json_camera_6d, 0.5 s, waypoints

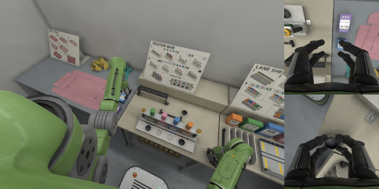R 437 397 740, 0 60 80, -11 -80 60, 21, tips 19 -18 147, 18 18 147, -18 19 147, -18 -19 147. L -130 -3 824, 0 60 80, -92 -31 24, 36, tips 19 26 146, 18 -26 146, -18 -26 146, -18 26 147. Base. Camera 850, 0 -60 -80
{"right": {"position": [0.437, 0.397, 0.740], "rotation": [-0.994, 0.085, -0.067, -0.109, -0.795, 0.597], "gripper": 0.021, "thumb": [0.019, -0.018, 0.147], "index": [0.018, 0.018, 0.147], "middle": [-0.018, 0.019, 0.147], "ring": [-0.018, -0.019, 0.147]}, "left": {"position": [-0.130, -0.003, 0.824], "rotation": [-0.394, 0.733, -0.555, -0.919, -0.313, 0.239], "gripper": 0.036, "thumb": [0.019, 0.026, 0.146], "index": [0.018, -0.026, 0.146], "middle": [-0.018, -0.026, 0.146], "ring": [-0.018, 0.026, 0.147]}, "base": [0.000, 0.000, 0.000]}

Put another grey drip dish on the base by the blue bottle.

{"right": {"position": [0.430, 0.389, 0.727], "rotation": [-0.991, 0.105, -0.084, -0.135, -0.792, 0.596], "gripper": 0.002, "thumb": [0.019, -0.011, 0.143], "index": [0.018, 0.007, 0.142], "middle": [-0.018, 0.006, 0.142], "ring": [-0.018, -0.008, 0.142]}, "left": {"position": [-0.130, -0.003, 0.824], "rotation": [-0.394, 0.732, -0.556, -0.919, -0.313, 0.240], "gripper": 0.036, "thumb": [0.019, 0.026, 0.146], "index": [0.018, -0.027, 0.146], "middle": [-0.018, -0.027, 0.147], "ring": [-0.018, 0.027, 0.147]}, "base": [0.000, 0.000, 0.000]}
